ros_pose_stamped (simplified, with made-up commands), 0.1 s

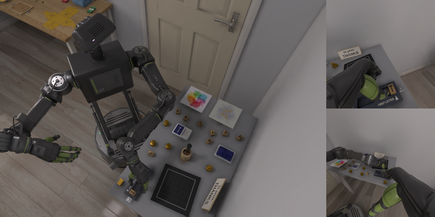R 403 -256 294, -32 51 -80, 85 53 0, 96, tips 15 -12 123, 21 106 124, 4 106 125, -13 107 122, -28 104 102. L 637 -66 83, 26 -35 -90, -84 -55 -3, 33, tips 16 -13 124, 15 -80 125, 6 -43 74, -10 -40 63, -21 -40 56. Base. Camera 895 -55 1113, -49 23 -84, 44 90 0
right_pose: {position: {x: 0.4032, y: -0.2557, z: 0.2938}, orientation: {x: -0.457, y: -0.831, z: -0.155, w: 0.277}}
right_gripper: {position: 0.0960}
right_thumb: {thumb_x: 0.0149, thumb_y: -0.0121, thumb_z: 0.1231}
right_index: {index_x: 0.0211, index_y: 0.1057, index_z: 0.1242}
right_middle: {middle_x: 0.0039, middle_y: 0.1063, middle_z: 0.1253}
right_ring: {ring_x: -0.0125, ring_y: 0.1067, ring_z: 0.1216}
right_little: {little_x: -0.0281, little_y: 0.1044, little_z: 0.1022}
left_pose: {position: {x: 0.6370, y: -0.0657, z: 0.0828}, orientation: {x: 0.857, y: -0.467, z: 0.200, w: 0.093}}
left_gripper: {position: 0.0330}
left_thumb: {thumb_x: 0.0157, thumb_y: -0.0135, thumb_z: 0.1241}
left_index: {index_x: 0.0153, index_y: -0.0799, index_z: 0.1253}
left_middle: {middle_x: 0.0063, middle_y: -0.0432, middle_z: 0.0737}
left_ring: {ring_x: -0.0101, ring_y: -0.0403, ring_z: 0.0631}
left_little: {little_x: -0.0215, little_y: -0.0395, little_z: 0.0565}
base: {forward: 0.0000, left: 0.0000, turn_left: 0.000}

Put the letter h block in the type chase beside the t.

right_pose: {position: {x: 0.4033, y: -0.2550, z: 0.2938}, orientation: {x: -0.458, y: -0.831, z: -0.154, w: 0.277}}
right_thumb: {thumb_x: 0.0149, thumb_y: -0.0120, thumb_z: 0.1231}
left_pose: {position: {x: 0.6443, y: -0.0193, z: 0.0956}, orientation: {x: 0.872, y: -0.435, z: 0.204, w: 0.090}}
left_gripper: {position: 0.0331}
left_index: {index_x: 0.0154, index_y: -0.0799, index_z: 0.1253}
left_middle: {middle_x: 0.0063, middle_y: -0.0431, middle_z: 0.0742}
left_ring: {ring_x: -0.0100, ring_y: -0.0403, ring_z: 0.0651}
left_little: {little_x: -0.0215, little_y: -0.0395, little_z: 0.0585}
